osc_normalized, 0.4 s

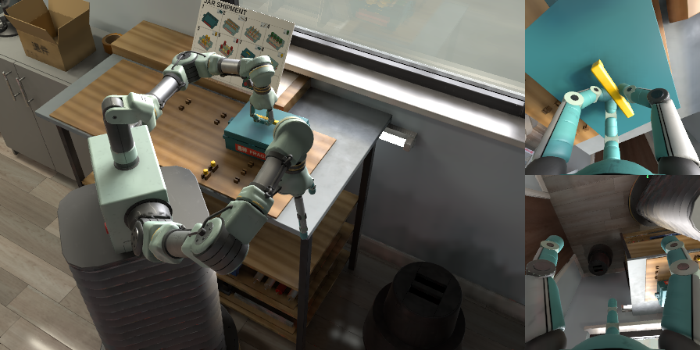R 377 -319 1274, 0 0 -100, 0 100 0, 142, tips 0 -82 147, 71 41 147, -71 41 147. L 524 316 1004, 8 7 -99, 74 67 11, 7, tips 0 17 145, 5 -7 142, -6 -7 142. Base. Camera 37 -1173 2340, 21 66 -72, 95 -32 -2

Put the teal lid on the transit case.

[0.000, 0.000, 0.000, 0.000, 0.000, 0.000, -1.00, 0.000, 0.000, 0.000, 0.000, 0.000, 0.000, 0.000, 0.000, 0.000, 0.000, 0.000, 0.000, 0.006, -0.001, 0.000, 0.96, 0.000, 0.176, 0.107, 0.132, -0.112, 0.119, -0.142, -0.099, 0.124, 0.000, 0.000, 0.000]
